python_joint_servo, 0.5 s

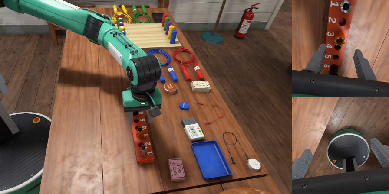R joints 109 16 -90 87 -72 96 -108, 578 3 337, 0 0 -100, 0 -100 0, 110. L joints 70 35 -56 65 65 -101 -15, 740 342 123, 1 0 -100, -61 -79 -1, 52. Torso joints 615. Camera 1003 20 658, -43 55 -71, 74 67 8
right.servo_j([1.898, 0.277, -1.565, 1.510, -1.263, 1.683, -1.890])
right.gripper.move(0.110)
left.servo_j([1.214, 0.605, -0.976, 1.135, 1.128, -1.769, -0.260])
left.gripper.move(0.052)
torso.move(0.615)

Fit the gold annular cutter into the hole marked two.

right.servo_j([1.898, 0.277, -1.565, 1.511, -1.263, 1.683, -1.890])
left.servo_j([1.162, 0.592, -1.014, 1.089, 1.118, -1.674, -0.277])
left.gripper.move(0.039)
